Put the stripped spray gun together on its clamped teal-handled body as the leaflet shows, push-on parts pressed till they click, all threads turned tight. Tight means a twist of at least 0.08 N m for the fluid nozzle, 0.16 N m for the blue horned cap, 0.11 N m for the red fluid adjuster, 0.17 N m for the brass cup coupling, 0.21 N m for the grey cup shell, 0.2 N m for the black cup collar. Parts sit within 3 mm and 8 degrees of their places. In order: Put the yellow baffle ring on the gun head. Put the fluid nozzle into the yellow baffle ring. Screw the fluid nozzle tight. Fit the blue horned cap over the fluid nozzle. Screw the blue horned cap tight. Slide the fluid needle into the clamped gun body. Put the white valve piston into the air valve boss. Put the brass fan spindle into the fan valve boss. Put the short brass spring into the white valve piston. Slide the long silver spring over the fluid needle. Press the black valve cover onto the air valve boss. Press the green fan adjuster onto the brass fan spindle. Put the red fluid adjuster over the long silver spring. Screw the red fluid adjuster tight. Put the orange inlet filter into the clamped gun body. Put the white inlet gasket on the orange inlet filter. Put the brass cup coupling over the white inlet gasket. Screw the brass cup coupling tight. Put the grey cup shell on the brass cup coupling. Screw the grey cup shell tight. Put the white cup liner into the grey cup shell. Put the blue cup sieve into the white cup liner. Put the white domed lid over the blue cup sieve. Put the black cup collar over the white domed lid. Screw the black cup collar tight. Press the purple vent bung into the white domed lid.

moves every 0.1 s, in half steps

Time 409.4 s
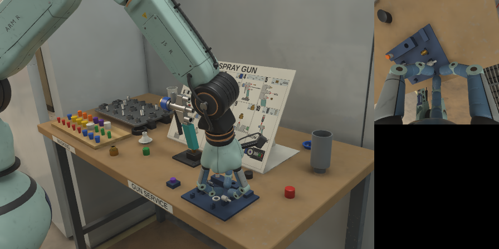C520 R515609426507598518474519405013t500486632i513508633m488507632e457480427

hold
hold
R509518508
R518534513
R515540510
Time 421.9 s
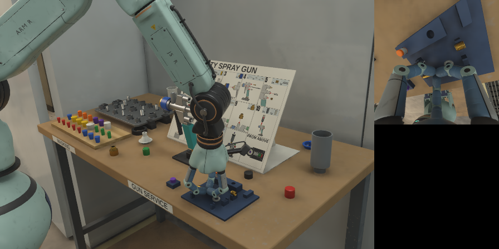C520 R505618441493598517473514405003t500489633i505503633m490506633e459485435

Rt500505498i497498496m507496496
R500498500t500505497m507496495
R500492500t500505497
R500482503t500503498i499499499m504496497
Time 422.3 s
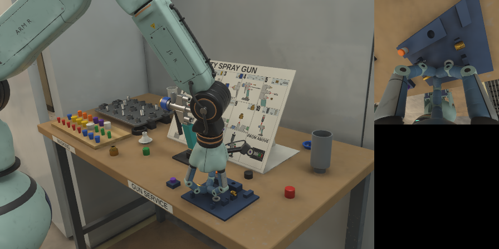C520 R505616441494598517473514405001t500491633i505503631m492506633e459484435

R500468518
R501456535500498503500
R504440559499500504500
R505426579496500504500
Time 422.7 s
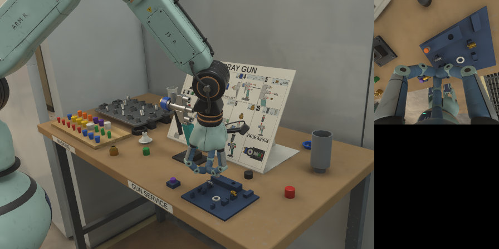C520 R505605451492598516473513405001t500491633i505503631m492506633e454479439

R502420585496500504500
R502418585496500504500
R505416585496500504500t500504498i498499499
R505416582t500504497i497499498m505495496
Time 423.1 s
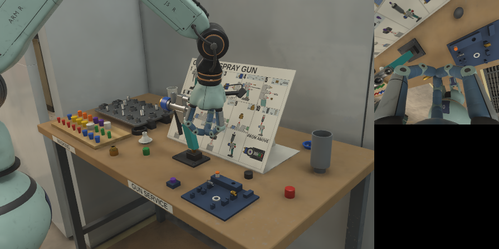C520 R506587470490599512473509404001t500491633i505503631m492506633e446473447

R505422576500500503500t500505497
R503430569
R500454551
R496474534t500504497i498499499m504495496
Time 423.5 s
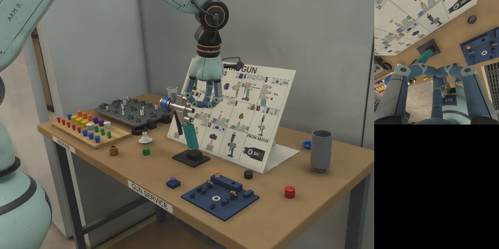C520 R506574483489599512473509404000t500491633i505503631m492506633e441470451

R494490519
R492498512t500503498i499500500m503496497
R493500507
hold
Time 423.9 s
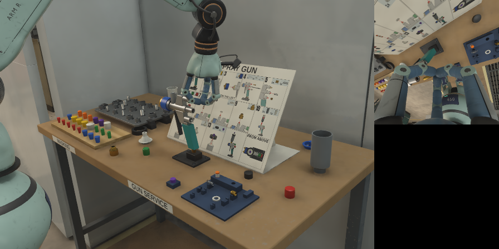C520 R505573485489599513473509404001t500491633i505503632m492506633e440469452

hold
R499500499
hold
R500500500
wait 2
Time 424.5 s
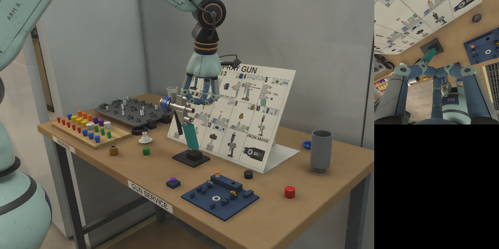C520 R505573485489599513473509404001t500491633i505503632m492506633e440469452

R497502503493506493500
R495502509485512487500
R490500515487512488500
R487500515491508492500
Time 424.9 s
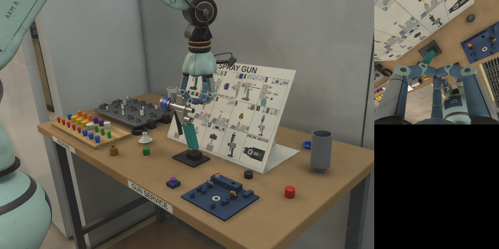C520 R503574487496600505466504406001t500491633i505503632m492506633e437468454

R488502511
R492500509
R493500507
R495500506
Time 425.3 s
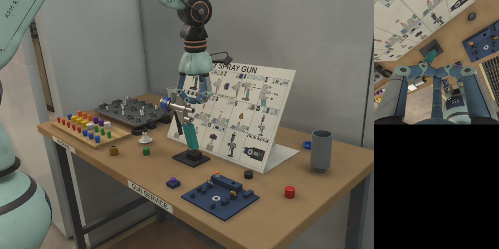C520 R502574489498600504466503406001t500491633i505503632m492506633e435467455

hold
hold
hold
R495500506
R488500511
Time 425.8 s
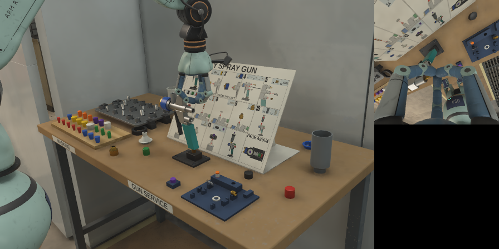C520 R501574490498600504466503406001t500491633i505503632m492506633e435467455

R487500512
R489500512
R493500507t500501499i499500500m501499499
R497500503t500499500i501501500m499501500
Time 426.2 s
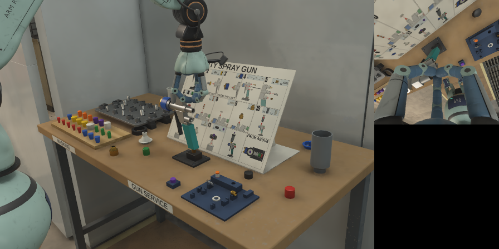C520 R499574492498600504466503406001t500491633i505503632m492506633e434466456

Rt500497500i503502500m497502500
Rt500495500i505503500m495503500
Rt500489500i510506501m491504500
Rt500493500m494502500
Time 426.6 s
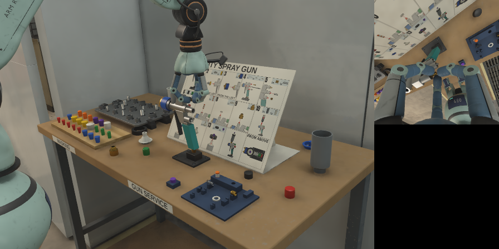C520 R499574492498600504466503406012t500485633i510506632m487509633e434466456

hold
hold
hold
R499502501t500497500i504502500m497501500
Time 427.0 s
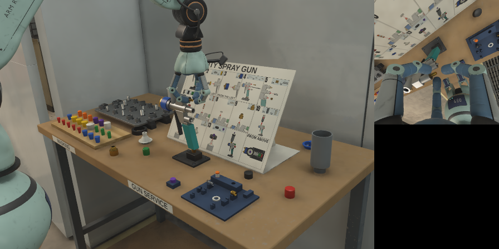C520 R499574492498600504466503406022t500481633i516510633m484510633e434466456

R493504507499492501500
R487506512497486503500
R488506513499490501500i501500500
R492502509
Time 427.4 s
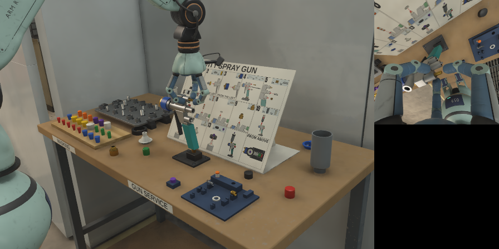C520 R496575494496600503472502404028t500478633i519511633m481511633e434467457

hold
hold
R504500496
R509500490
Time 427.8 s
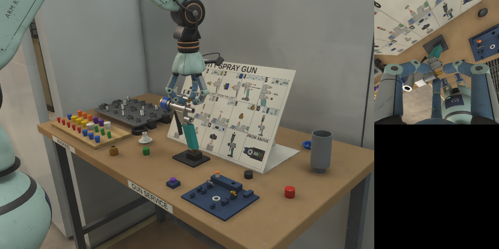C520 R497575494496600503472502404028t500478633i519511633m481511633e434466457

hold
R503500497
hold
hold
R515500486
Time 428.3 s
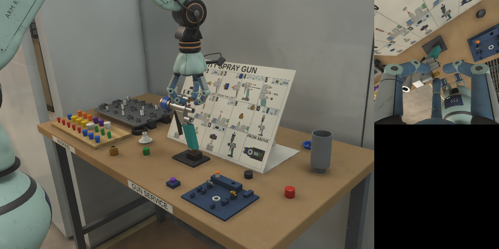C520 R498575493496600503472502404028t500478633i519511633m481511633e434467457

R531500468500498500500t500502500i498499500m501499500
R540504452500484500500t500503499i496498498m504498498
R541506445501464499500t500504500i497498500m503498500
R535510445503438497500t500502499i497499499m503498499
